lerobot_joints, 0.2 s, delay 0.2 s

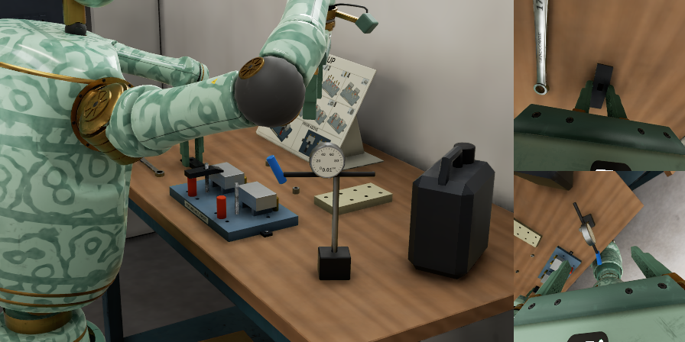R joints 149 67 -100 112 -120 148 -152, 397 -334 333, -1 0 -100, -61 -79 0, 110. L joints 89 63 -89 110 108 -97 -10, 476 317 13, 0 0 -100, 100 4 0, 25. Torso joints 223. Base. Camera -329 -1454 716, 45 82 -35, 87 -49 -1
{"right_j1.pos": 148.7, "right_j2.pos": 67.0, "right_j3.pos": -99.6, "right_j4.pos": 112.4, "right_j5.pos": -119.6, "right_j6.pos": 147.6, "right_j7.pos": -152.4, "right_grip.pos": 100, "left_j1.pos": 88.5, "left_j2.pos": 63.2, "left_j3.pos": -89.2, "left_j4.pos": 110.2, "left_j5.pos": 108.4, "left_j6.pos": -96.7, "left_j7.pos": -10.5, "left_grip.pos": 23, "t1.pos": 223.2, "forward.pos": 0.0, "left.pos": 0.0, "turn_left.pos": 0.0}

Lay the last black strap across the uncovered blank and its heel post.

{"right_j1.pos": 148.7, "right_j2.pos": 67.0, "right_j3.pos": -99.6, "right_j4.pos": 112.4, "right_j5.pos": -119.6, "right_j6.pos": 147.6, "right_j7.pos": -152.4, "right_grip.pos": 100, "left_j1.pos": 93.3, "left_j2.pos": 61.8, "left_j3.pos": -88.5, "left_j4.pos": 116.9, "left_j5.pos": 114.5, "left_j6.pos": -103.3, "left_j7.pos": -9.0, "left_grip.pos": 0, "t1.pos": 223.3, "forward.pos": 0.0, "left.pos": -0.1, "turn_left.pos": 0.0}
